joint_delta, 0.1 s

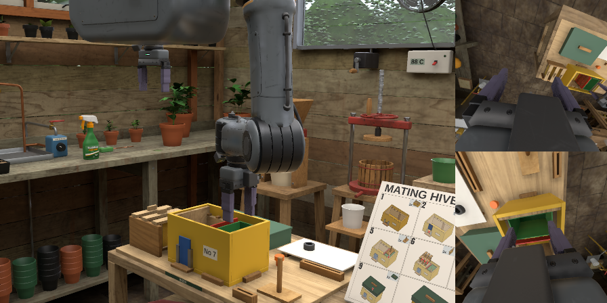R joints -9 13 -52 107 31 -91 118, 253 -40 973, 1 0 -100, -100 9 -1, 68. L joints -38 122 19 107 -61 17 127, 433 456 1264, 0 0 -100, 0 -100 0, 94. Torso joints 777. Base. Camera -721 -776 1338, 77 61 -17, 62 -78 1

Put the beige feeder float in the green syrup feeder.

R454542545566505490462499 L500500500501500500500500
